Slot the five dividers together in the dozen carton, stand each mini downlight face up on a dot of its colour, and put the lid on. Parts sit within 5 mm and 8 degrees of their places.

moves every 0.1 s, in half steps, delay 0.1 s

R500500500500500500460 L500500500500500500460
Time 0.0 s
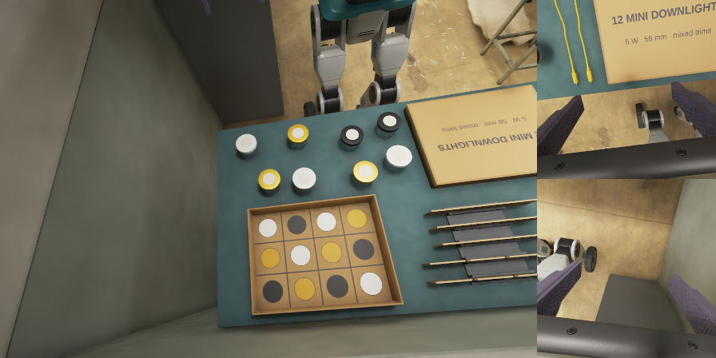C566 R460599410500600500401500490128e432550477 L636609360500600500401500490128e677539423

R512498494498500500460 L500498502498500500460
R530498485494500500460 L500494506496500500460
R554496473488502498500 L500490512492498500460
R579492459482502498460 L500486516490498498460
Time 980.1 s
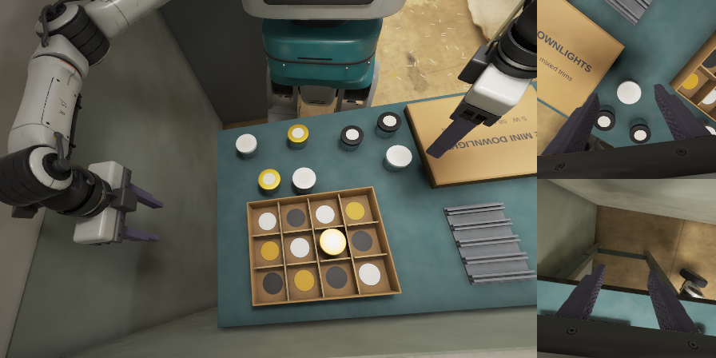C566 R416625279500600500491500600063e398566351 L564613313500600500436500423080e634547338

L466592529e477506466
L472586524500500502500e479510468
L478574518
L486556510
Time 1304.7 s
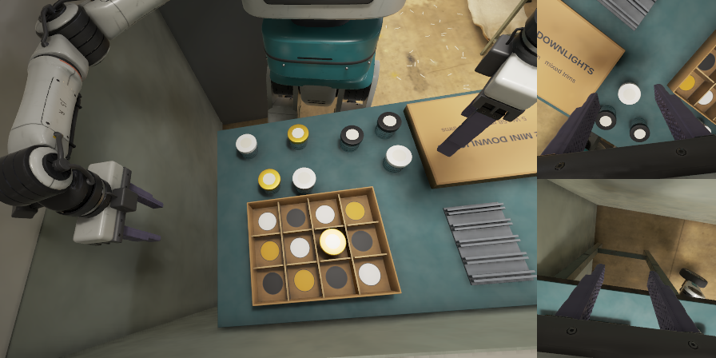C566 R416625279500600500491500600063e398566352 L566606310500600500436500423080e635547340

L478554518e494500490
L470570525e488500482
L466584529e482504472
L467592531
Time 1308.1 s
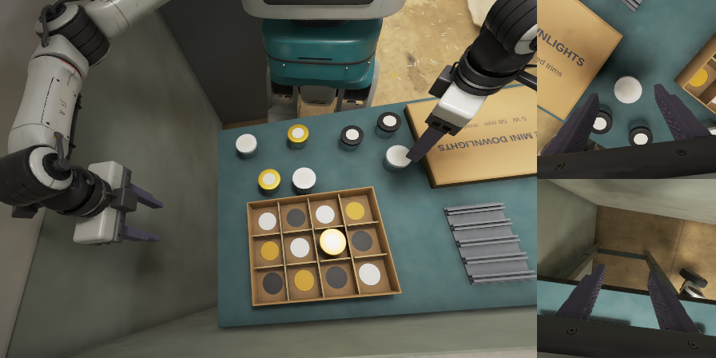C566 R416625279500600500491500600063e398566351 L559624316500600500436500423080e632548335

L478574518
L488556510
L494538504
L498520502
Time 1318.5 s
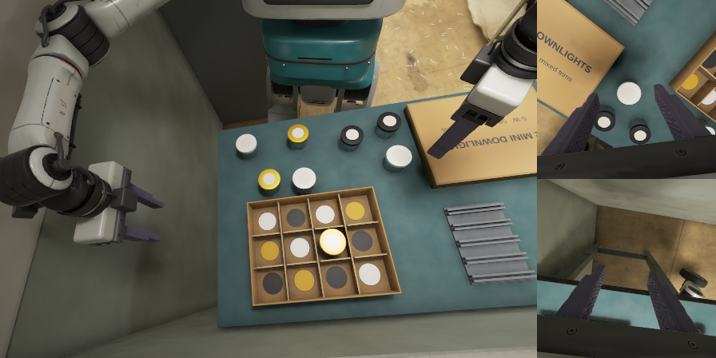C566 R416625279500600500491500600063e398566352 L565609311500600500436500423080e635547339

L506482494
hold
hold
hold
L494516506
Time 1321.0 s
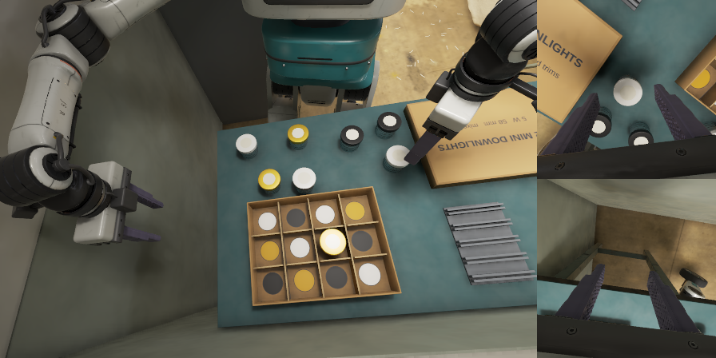C566 R416625279500600500491500600063e398566352 L561622315500600500436500423080e632549335

L526426480
L520444484
L512464490
L506482496
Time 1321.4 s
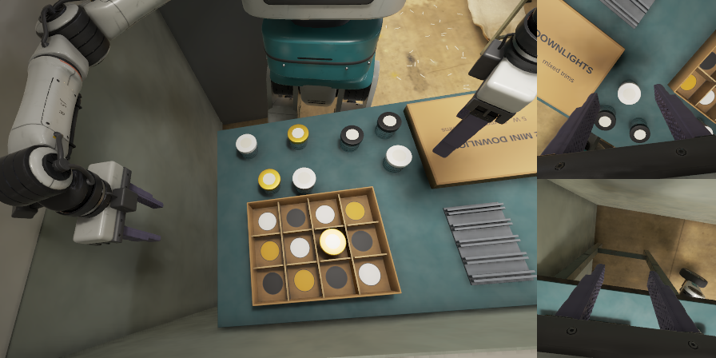C566 R416625279500600500491500600063e398566352 L566607311500600500436500423080e635547340

hold
hold
hold
L494516504
L486534510
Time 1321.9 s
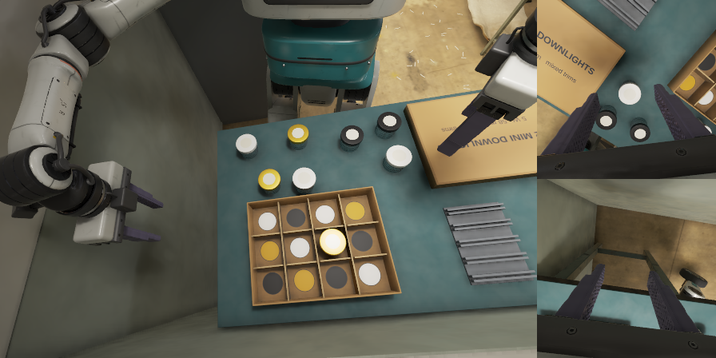C566 R416625279500600500491500600063e398566352 L566606310500600500436500423080e635546340

L476554518
L470570525e492504482
L466586529e484506472
L464592529e475508462
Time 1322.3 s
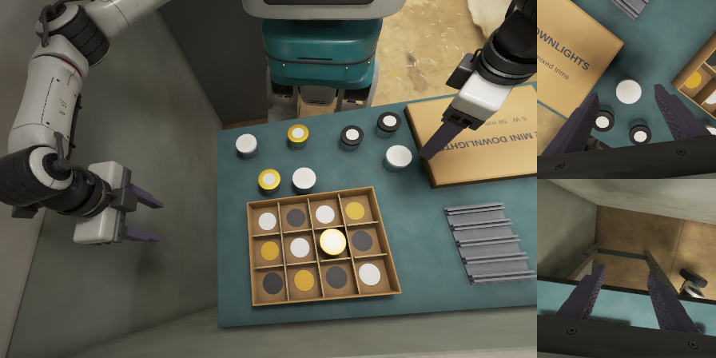C566 R416625279500600500491500600063e398566351 L562617314501600500436500423080e633547337

L470586525e477510464
L478574518e477514468
L488556510e486514478
L496538504
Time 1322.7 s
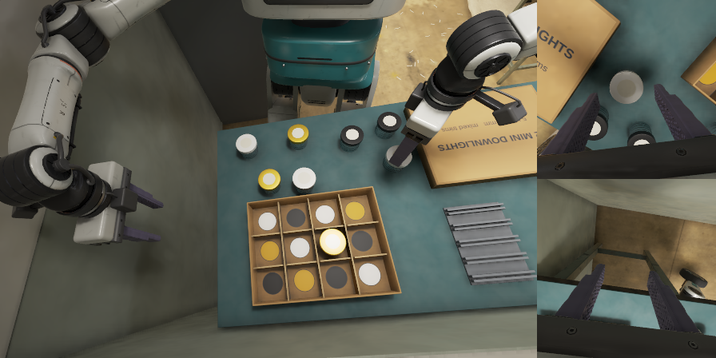C566 R416625279500600500491500600063e398566351 L555636319501600500436501423080e627549329

L498520500
hold
hold
L500498500
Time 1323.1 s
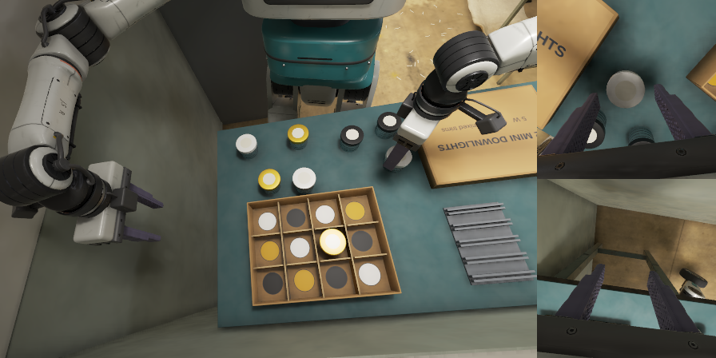C566 R416625279500600500491500600063e398566351 L555641320500600500436500423080e626551327

hold
hold
L506484496
L512466492
L518448486
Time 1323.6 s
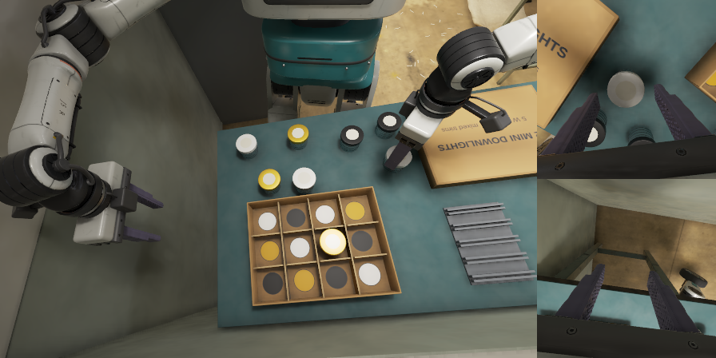C566 R416625279500600500491500600063e398566352 L556638319500600500436500423080e627551328

L522430480
L528414476
L532406473500500500500e523484538
L530412475e517484530
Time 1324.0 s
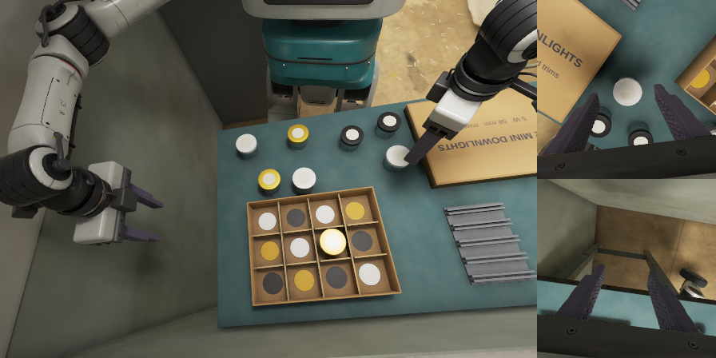C566 R416625279500600500491500600063e398566352 L561622315500600500436500423080e632549335

L526424480e508488520
L520446484e502490510
L512464490
L506482494
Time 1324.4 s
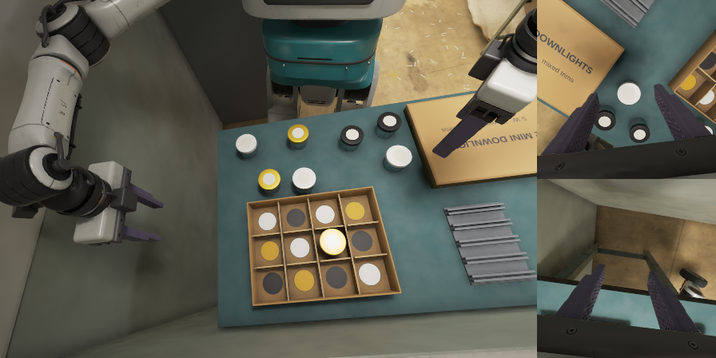C566 R416625279500600500491500600063e398566352 L566607311499600500436500423080e635546340

hold
hold
hold
L494516506
L486532512
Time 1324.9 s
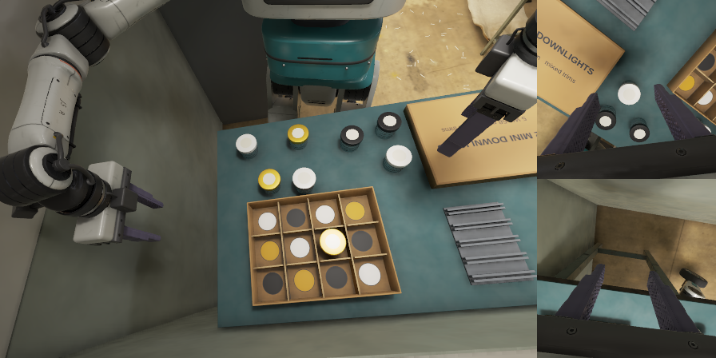C566 R416625279500600500491500600063e398566352 L566606310500600500436500423080e635546340

L478552518
L470570525
L466586529e482504472
L465592531
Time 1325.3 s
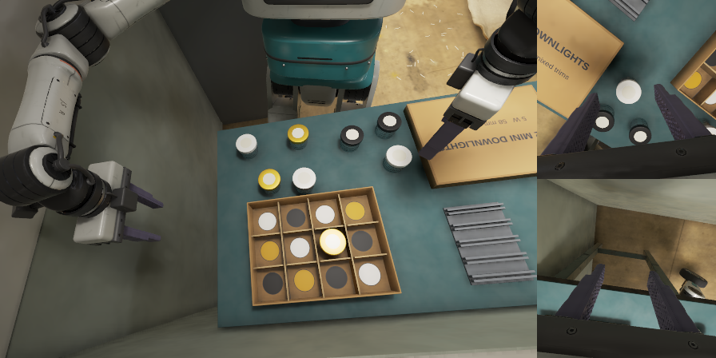C566 R416625279500600500491500600063e398566352 L562617314500600500436500423080e633547337

L470586525
L480574518
L488556510
L494538506
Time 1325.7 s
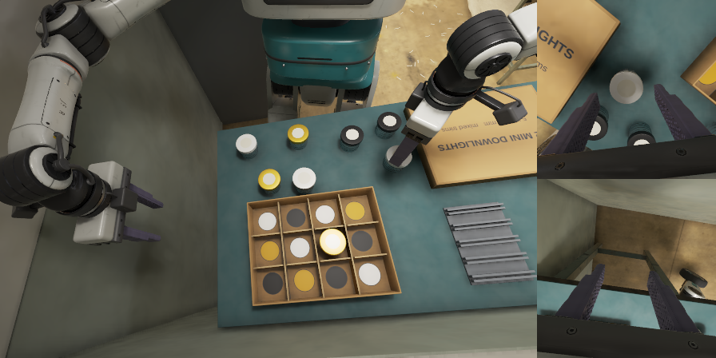C566 R416625279500600500491500600063e398566351 L556636319501600500436500423080e627549329

L498520502
L500506500
hold
hold
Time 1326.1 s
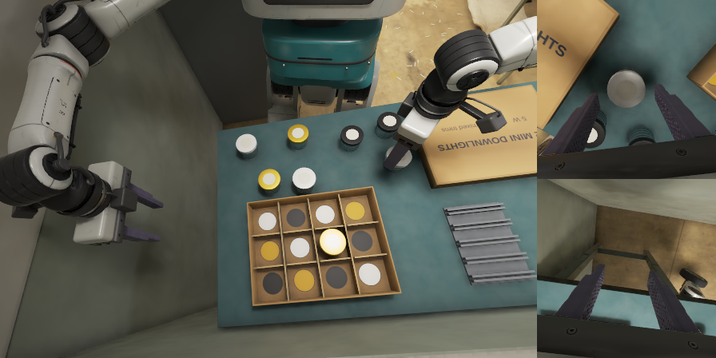C566 R416625279500600500491500600063e398566351 L555641320500600500436500423080e626551327

hold
L504484496
L510466490e512486518
L518448486e518484528
L524430482e527488536
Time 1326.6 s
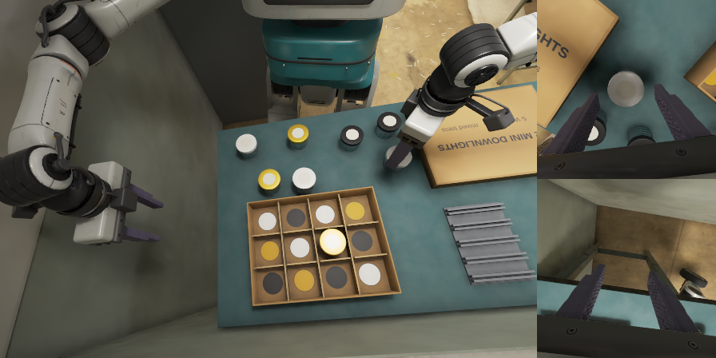C566 R416625279500600500491500600063e398566351 L556637319500600500436500423080e628550329

L530414475e527488540
L532406473
L530412475
L526424480
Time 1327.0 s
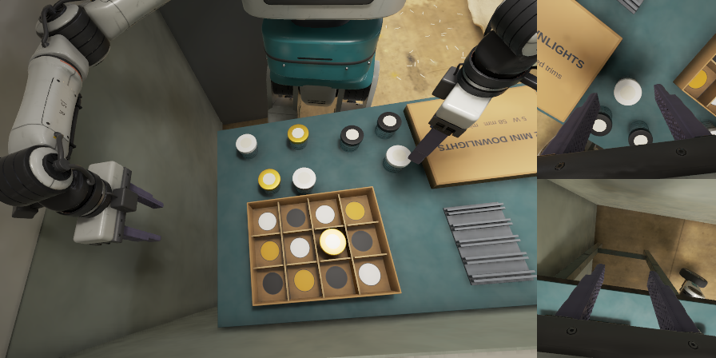C566 R416625279500600500491500600063e398566352 L562619314499600500436499423080e634548337

L520444484
L512464490
L506484496
hold
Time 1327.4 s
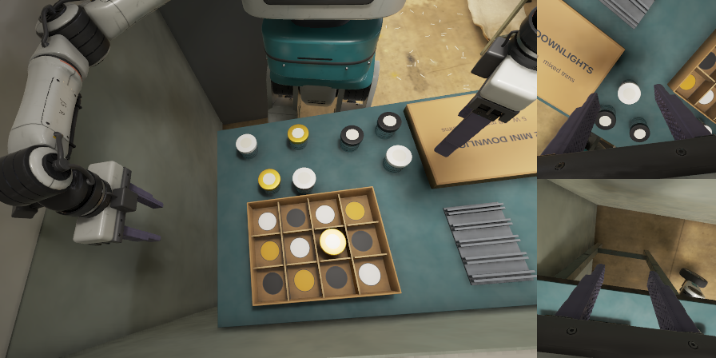C566 R416625279500600500491500600063e398566352 L566606311499600500436500423080e635546340

L500500498
hold
L498502500
L494514506
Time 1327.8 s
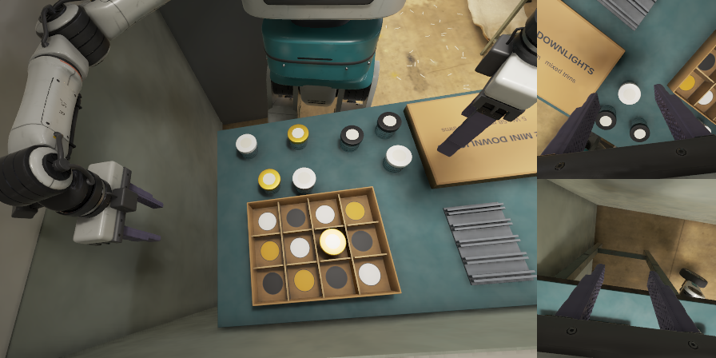C566 R416625279500600500491500600063e398566351 L566606310500600500436500423080e635546340

L488532512
L478554518e492500488
L470570525e486498480
L466584527e481504470
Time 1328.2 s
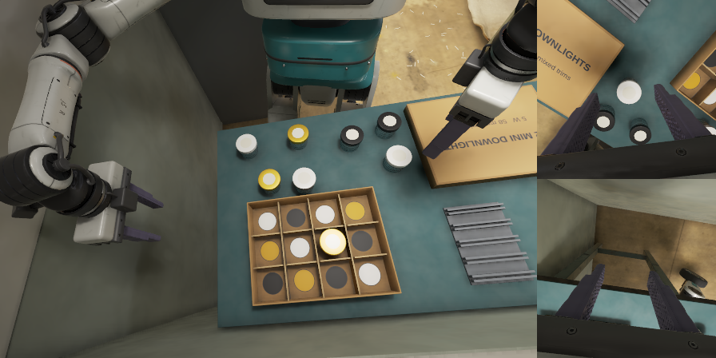C566 R416625279500600500491500600063e398566351 L563615313500600500436500423080e634546339

L464592529e475508462
L470586525
L478574518
L488556510
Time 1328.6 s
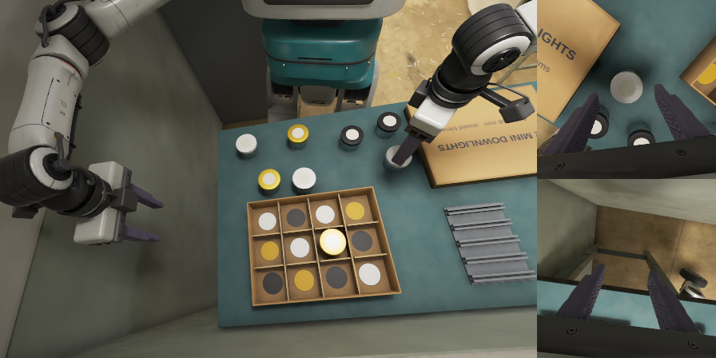C566 R416625279500600500491500600063e398566351 L556634319501600500436500423080e628548331

L496538504
L498520502
hold
hold
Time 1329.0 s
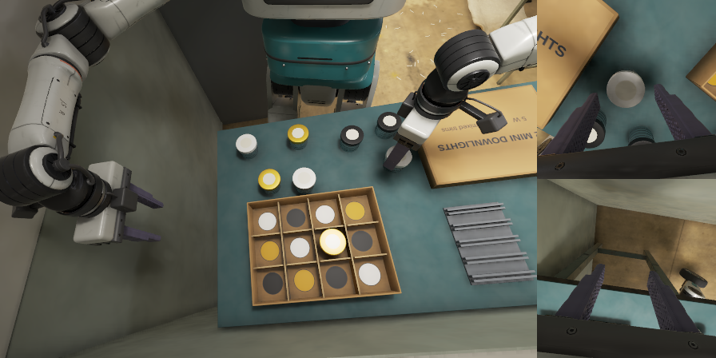C566 R416625279500600500491500600063e398566351 L555641320500600500436500423080e626551327

hold
hold
L506484496
L512466490
L518448484
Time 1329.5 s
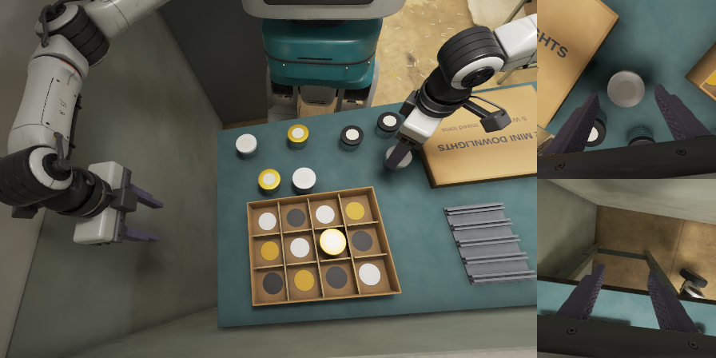C566 R416625279500600500491500600063e398566352 L555638319500600500436500423080e627550328

L524430480e525484536
L528414476e527482540
L532406473e521486536
L530412477e512488526
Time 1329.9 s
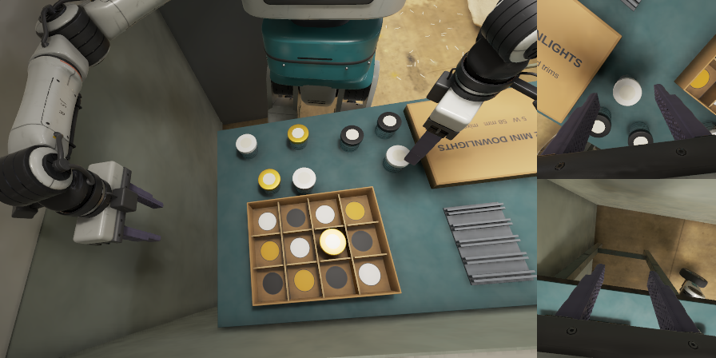C566 R416625279500600500491500600063e398566352 L561622315499600500436499423080e632548336

L526424480e508488518
L520446484
L512464490
L506482496
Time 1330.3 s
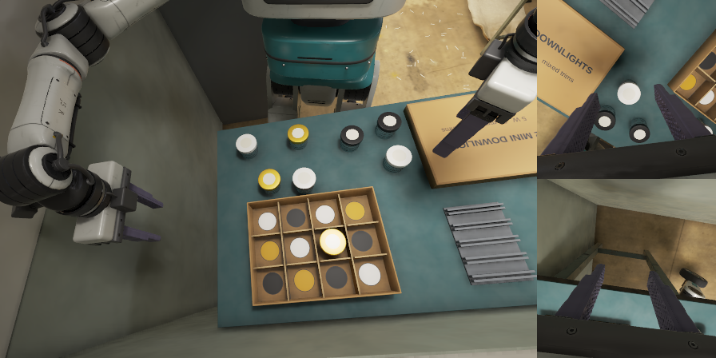C566 R416625279500600500491500600063e398566352 L566607311499600500436500423080e635546340

hold
hold
L494516504
L486534510
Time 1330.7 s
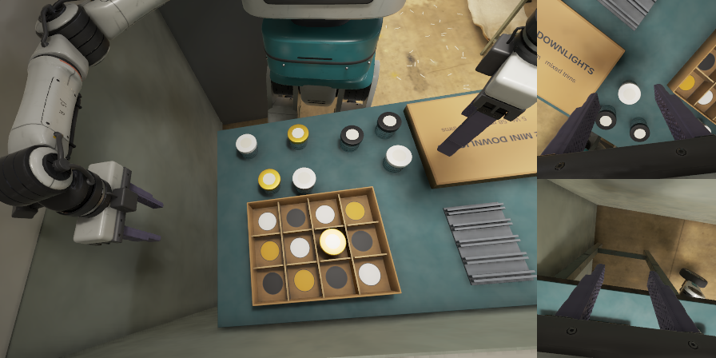C566 R416625279500600500491500600063e398566352 L566606310500600500436500423080e635545341

L478554518
L470570525
L466584529e477504470
L464592529e473502464
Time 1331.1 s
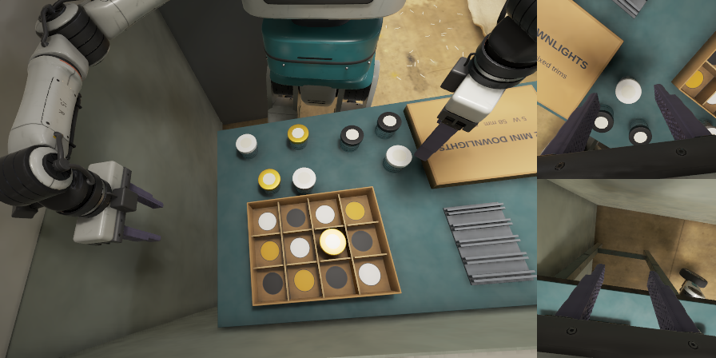C566 R416625279500600500491500600063e398566352 L561619315500600500436500423080e633547337

L470586525
L480574518
L488556510
L494538504
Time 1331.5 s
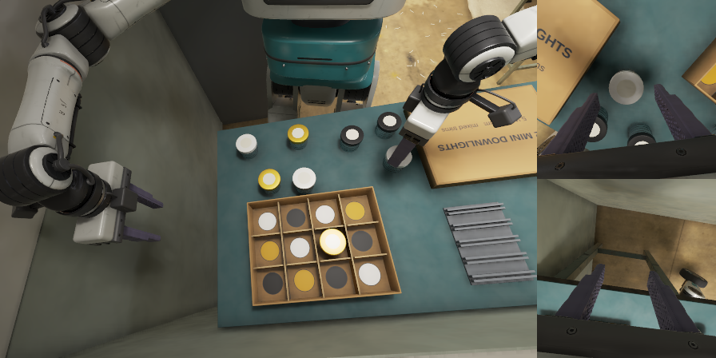C566 R416625279500600500491500600063e398566352 L555637319501600500436500423080e627549329

L498520500
hold
hold
hold
L506484496
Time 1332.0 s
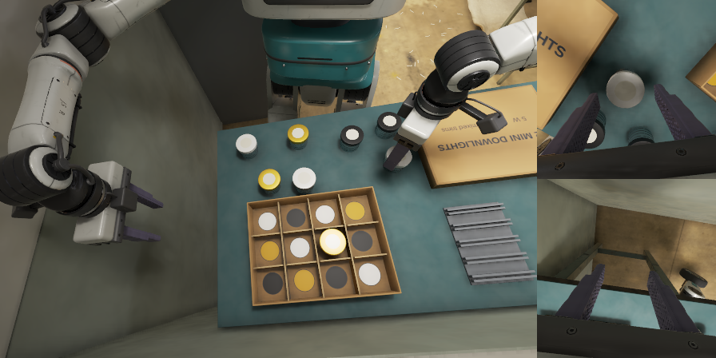C566 R416625279500600500491500600063e398566351 L555641320500600500436500423080e626550327

L512466492
L518446486
L524430480
L528414476
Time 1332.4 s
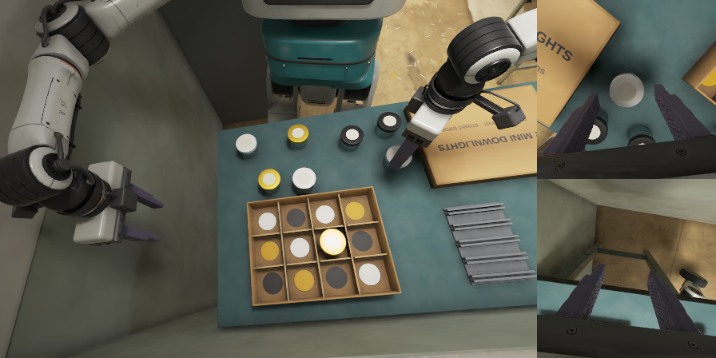C566 R416625279500600500491500600063e398566351 L557634318500600500436500423080e629550331

L532406473
L530412475
L524426480
L518444484
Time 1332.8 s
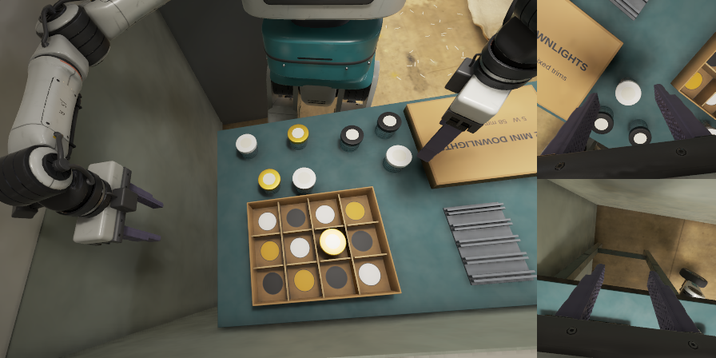C566 R416625279500600500491500600063e398566351 L564615313499600500436499423080e635548339

L512462490
L508482496
hold
hold
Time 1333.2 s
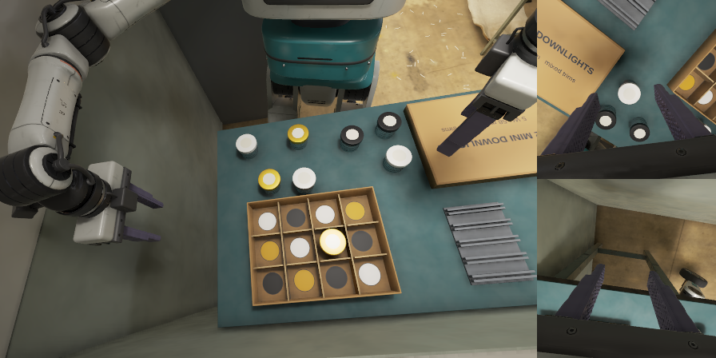C566 R416625279500600500491500600063e398566351 L566606310500600500436500423080e635547340

hold
L492516504e498494498
L486534510e494496494
L478554518e490502486
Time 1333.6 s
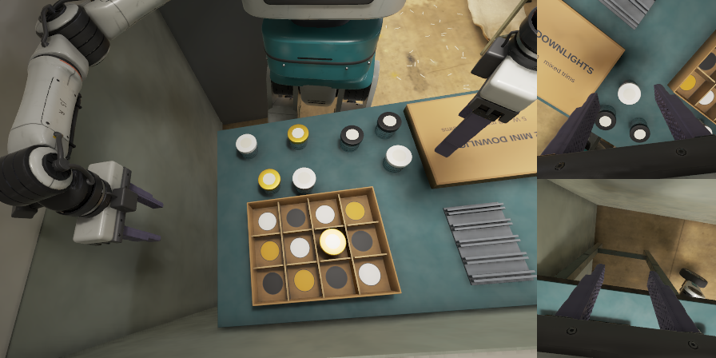C566 R416625279500600500491500600063e398566351 L565608311500600500436500423080e635547340

L470570525e488506478
L464584529e481506470
L465592531
L472586524
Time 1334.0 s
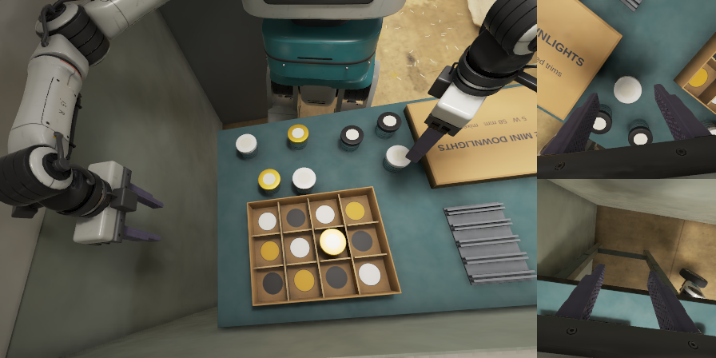C566 R416625279500600500491500600063e398566351 L559624316501600500436500423080e632547335

L480574518
L488556510
L494538504
L496520500
